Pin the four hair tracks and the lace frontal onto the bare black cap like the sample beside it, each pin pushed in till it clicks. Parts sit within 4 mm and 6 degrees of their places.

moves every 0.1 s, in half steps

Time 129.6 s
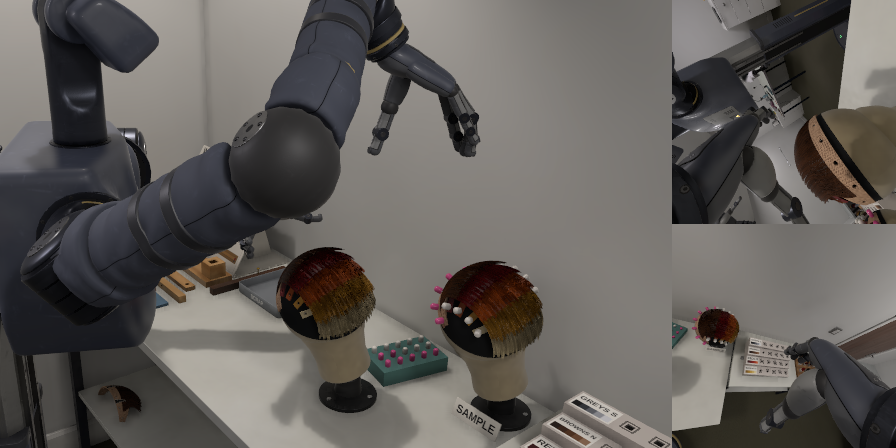C521 R528559472500600500598500521096t515488623i521606624m504606625r487607622l472604602e490544394 L480632565565532431576478562096t515536606i521370607m504370608r487369604l469375583e395633609

hold
L500500500
hold
hold
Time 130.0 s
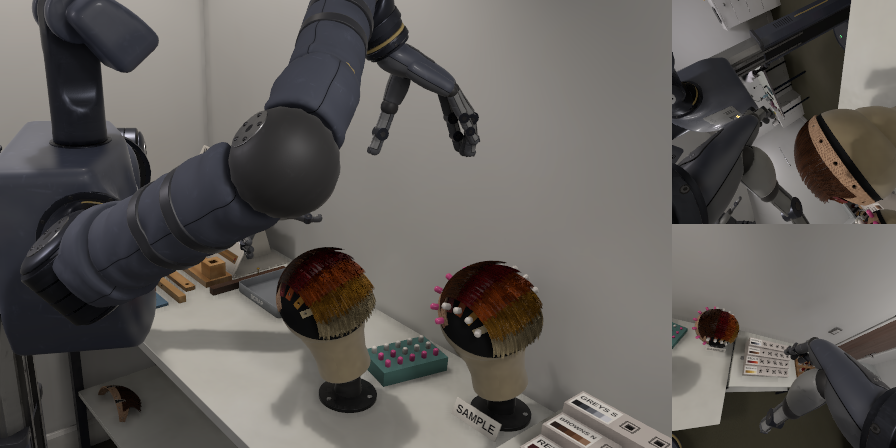C521 R528559472500600500598500521096t515488623i521606624m504606625r487607622l472604602e490544394 L479632565565532431576478562096t515536606i521370607m504370608r487369604l469375583e394633609

hold
hold
hold
Lt500499501i500502502m500503501
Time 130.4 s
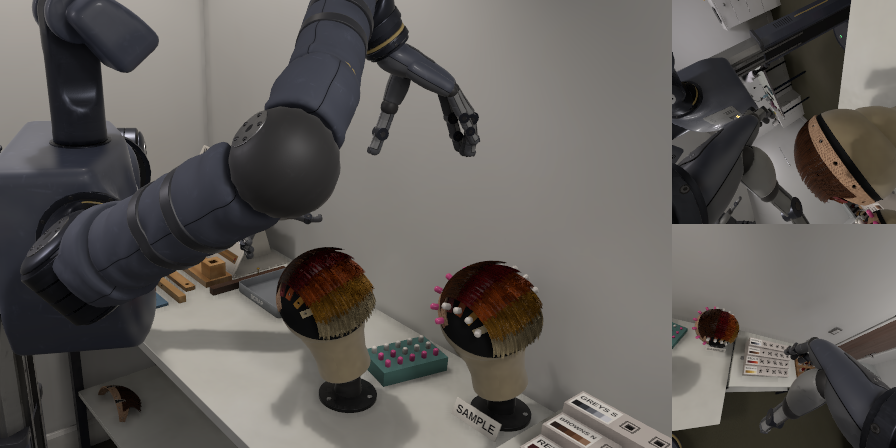C521 R528559472500600500598500521096t515488623i521606624m504606625r487607622l472604602e490544394 L479632565565532431576478562096t515536606i521370607m504370608r487369604l469375583e395633609

Lt500494507i497508508m500527507r500513506l500503504
Lt502487512i495516513m500564497r500552509l501524518
Lt500482513i495516512m501574477r501583482l506565516
Lt500482510i497517509m502554462r502571457l509579484
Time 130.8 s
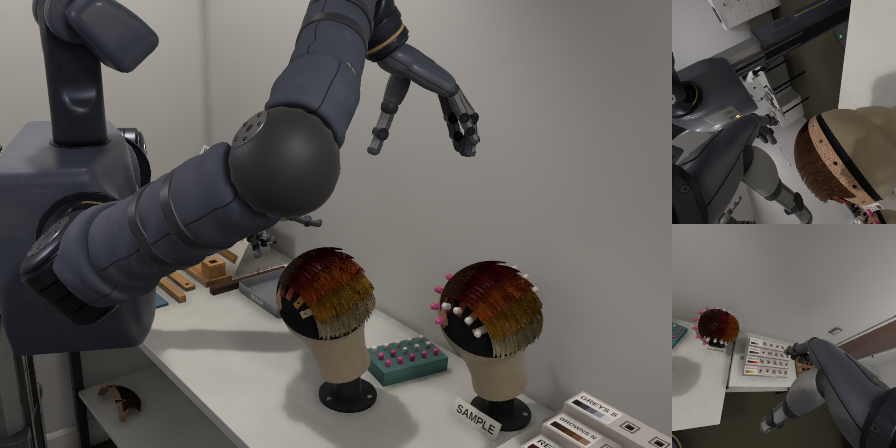C521 R528559472500600500598500521096t515488623i521606624m504606625r487607622l472604602e490544394 L479632565565532431576478562096t516524617i516383619m504432606r488425611l471405603e395633609

Lr502535459l508556460
Lt499494502
Lm501502494r501501493l501503485
Lr500500495
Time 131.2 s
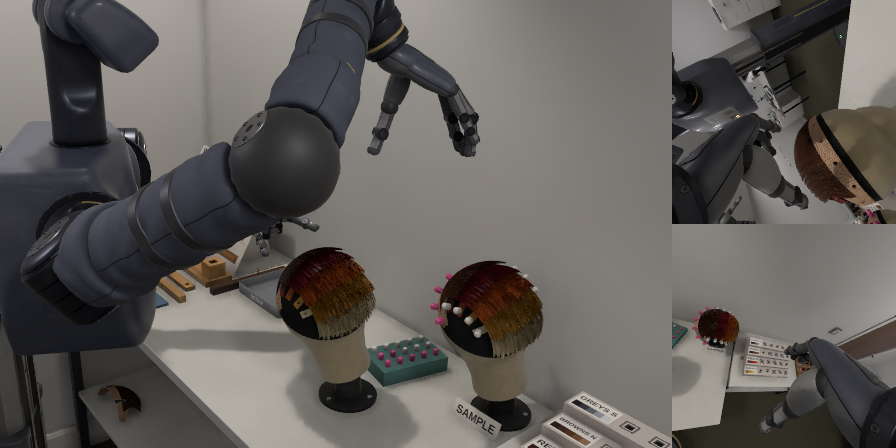C521 R528559472500600500598500521096t515488623i521606624m504606625r487607622l472604602e490544394 L479632565565532431576478562072t515512623i515394624m506456576r490460569l479461564e395633609

Lr500500498l500500498
Lr500500498
Lr500500499l501500498
hold
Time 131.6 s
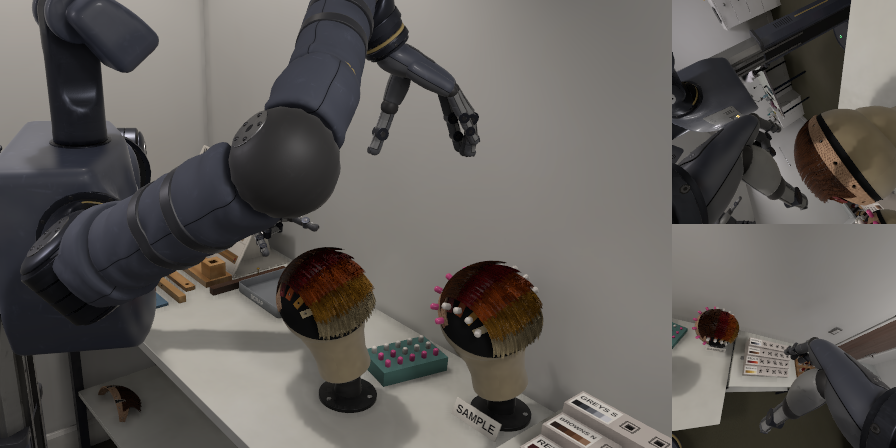C521 R528559472500600500598500521096t515488623i521606624m504606625r487607622l472604602e490544394 L479632565565532431576478562072t515512623i515394624m506457574r490460566l479462562e395633609

Ll500500498
hold
hold
hold
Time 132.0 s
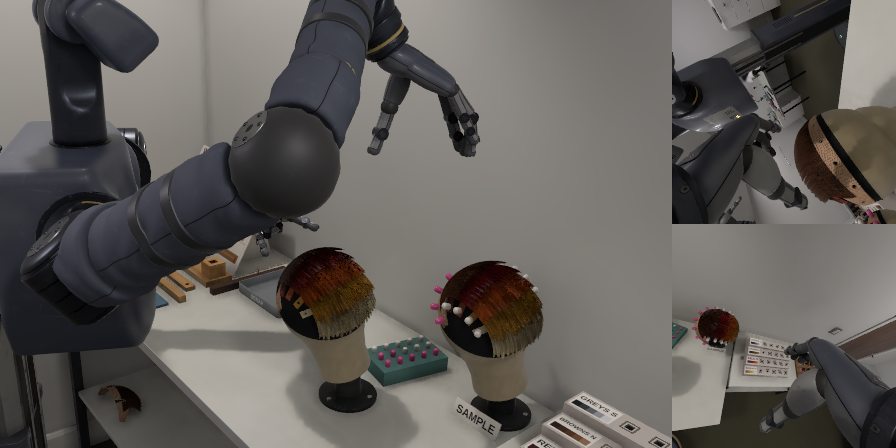C521 R528559472500600500598500521096t515488623i521606624m504606625r487607622l472604602e490544394 L479632565565532431576478562072t515512623i515394624m506457574r490460566l479461560e395633609

hold
hold
hold
hold
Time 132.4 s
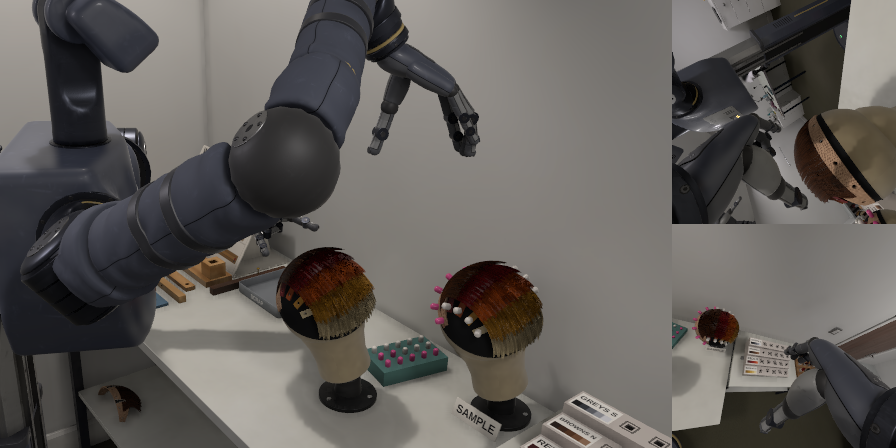C521 R528559472500600500598500521096t515488623i521606624m504606625r487607622l472604602e490544394 L479632565565532431576478562072t515512623i515394624m506457574r490460566l479462560e395633609

hold
hold
hold
hold
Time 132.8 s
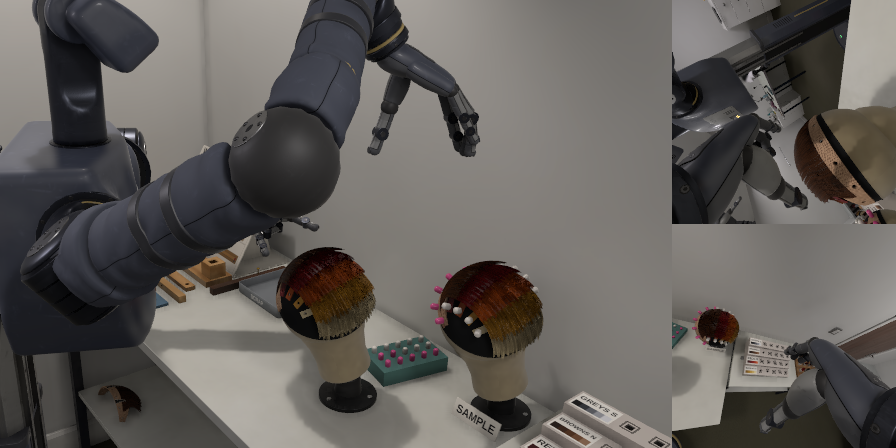C521 R528559472500600500598500521096t515488623i521606624m504606625r487607622l472604602e490544394 L479632565565532431576478562072t515512623i515394624m506457574r490460566l479462560e395633609

hold
L499492504501496503500t500494502i500503501
L501486509501492504500t501483502i500511502
L513486522501484509500i500511501
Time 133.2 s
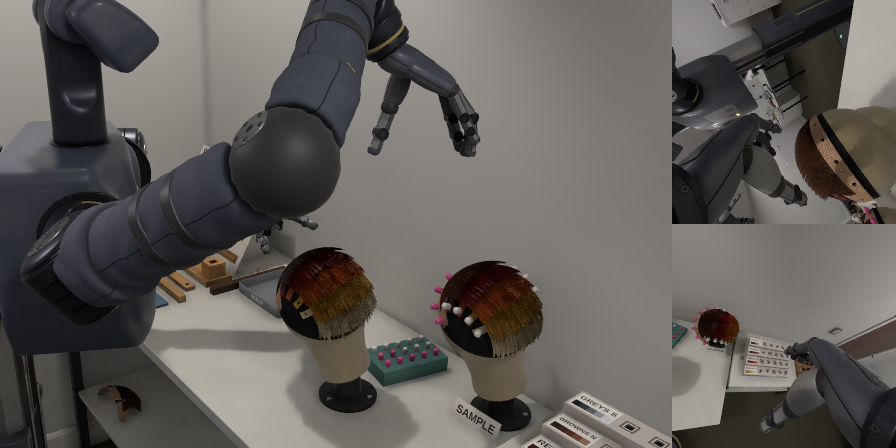C521 R528559472500600500598500521096t515488623i521606624m504606625r487607622l472604602e490544394 L480631566567533433574479564063t515506624i515399625m506457574r490460566l479462560e394632609

L532490535501478515500t500488500i500513500
L553502549500474519500t500491500i500512500
L571516557500470519500t500488499i500513500e534478518
L581528559501468520500t500488500i500513500
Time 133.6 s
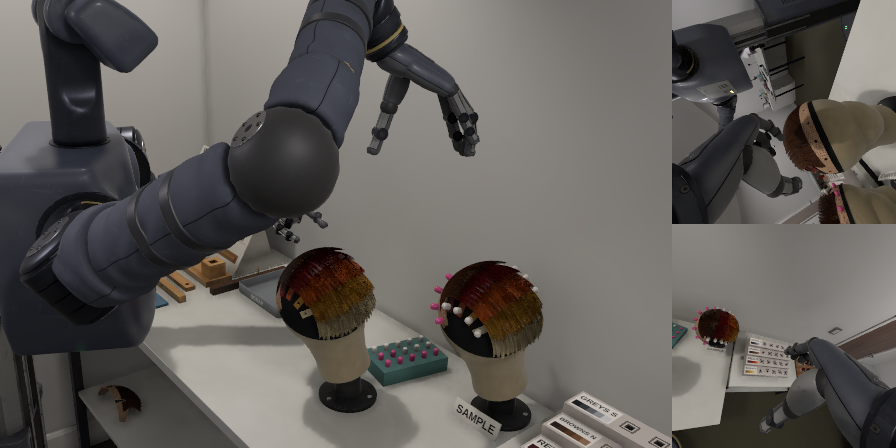C521 R528559472500600500598500521096t515488623i521606624m504606625r487607622l472604602e490544394 L490631576573542446563488577038t515489625i515416625m506457574r490460566l479462560e399628613

L584536556501470520500t500489500i500512500
L585542548501470520500t500491500i500512500
L585548541501470520500t500492500i500512500
L586552537501470520500t500491500i500510500
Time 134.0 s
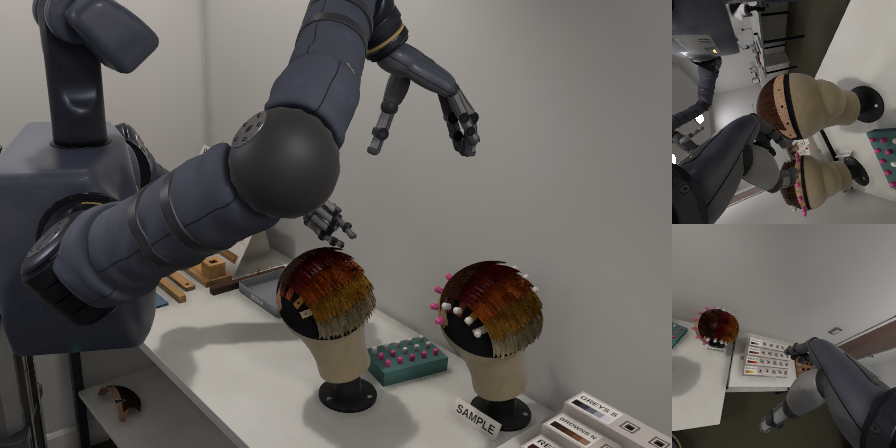C521 R528559472500600500598500521096t515488623i521606624m504606625r487607622l472604602e490544394 L509641588576554463546496589018t515477624i515431625m506457574r490460566l479462560e412629612

L588556532501470520500t500492500i500505500
L587562525501470520500t500496500i500503500
L585566518501470520500i500502500
L583570511502470518500t500495498i501507498m500500499r500500499l500499498
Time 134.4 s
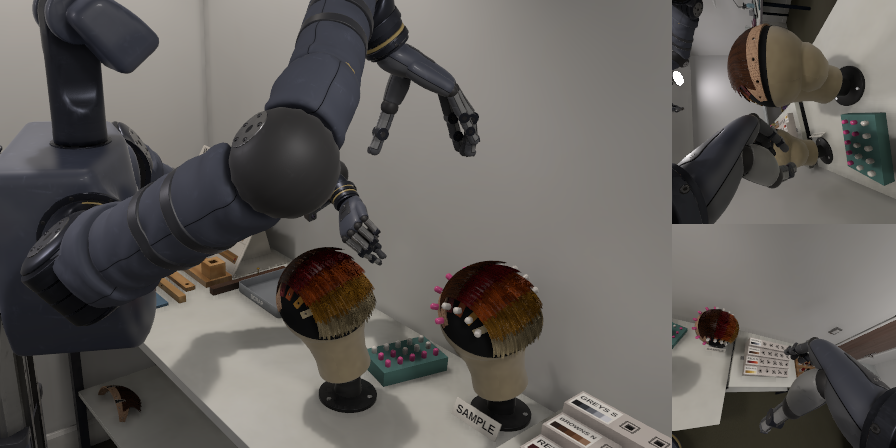C521 R528559472500600500598500521096t515488623i521606624m504606625r487607622l472604602e490544394 L527654594573565480526501597008t515470625i515437626m506457574r490460566l479462560e427632608

L582574504502472518500t500497499i500503499m499500500r500500501l500499499
L580578497501472520500t500499500i500499500m500500501r500500501
L575582491501470520500m500500501
L567586484503470520500
